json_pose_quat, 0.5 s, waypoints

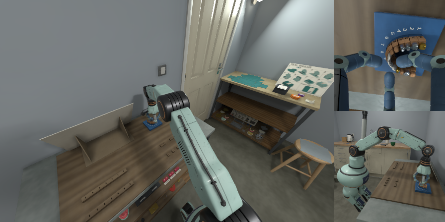R 590 -187 60, -8 -3 -100, 90 -43 -6, 26, tips 0 -21 133, 18 10 133, -18 10 133. Base. Camera 41 154 650, 60 -51 -61, -64 -77 0
{"arm": {"position": [0.590, -0.187, 0.060], "rotation": [0.008, -0.845, -0.532, 0.041], "gripper": 0.026, "thumb": [0.000, -0.021, 0.133], "index": [0.018, 0.010, 0.133], "middle": [-0.018, 0.010, 0.133]}, "base": [0.000, 0.000, 0.000]}

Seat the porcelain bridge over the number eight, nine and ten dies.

{"arm": {"position": [0.587, -0.180, 0.099], "rotation": [0.008, -0.846, -0.533, 0.028], "gripper": 0.105, "thumb": [0.000, -0.063, 0.147], "index": [0.056, 0.033, 0.147], "middle": [-0.057, 0.033, 0.147]}}
